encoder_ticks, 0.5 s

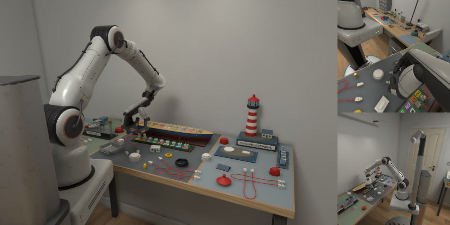R joints 20 41 86 -20 109 -156, 490 -126 93, -37 -17 -91, -26 96 -8, 3, tips 25 48 154, 25 85 156, 9 62 105, -14 57 94, -30 56 85. Torso joints 554. Base. Camera -574 -410 534, 95 11 -29, 11 -99 -2
2272,2509,3028,1826,3287,271,3,25,48,154,25,85,156,9,62,105,-14,57,94,-30,56,85,554,0,0,2048

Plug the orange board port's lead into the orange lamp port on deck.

2255,2570,3008,1779,3311,165,4,24,48,154,25,85,157,8,62,105,-14,57,94,-30,56,84,554,0,0,2048
